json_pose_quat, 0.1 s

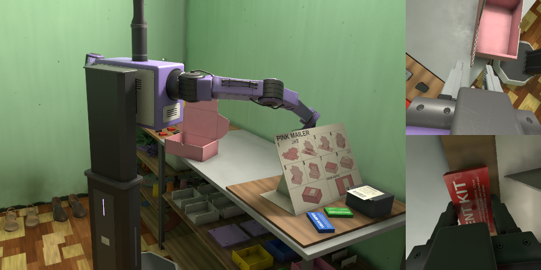R 502 -580 77, 0 0 -100, -44 -90 0, 57. L 519 192 226, 0 -57 -82, -100 0 0, 36. Base. Camera -1010 -976 649, 81 51 -30, 54 -84 4
{"right": {"position": [0.502, -0.580, 0.077], "rotation": [0.001, -0.974, 0.227, 0.002], "gripper": 0.057}, "left": {"position": [0.519, 0.192, 0.226], "rotation": [0.213, 0.675, -0.674, 0.212], "gripper": 0.036}, "base": [0.000, 0.000, 0.000]}

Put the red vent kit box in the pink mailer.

{"right": {"position": [0.497, -0.564, 0.082], "rotation": [0.001, -0.974, 0.228, 0.001], "gripper": 0.056}, "left": {"position": [0.519, 0.193, 0.226]}}
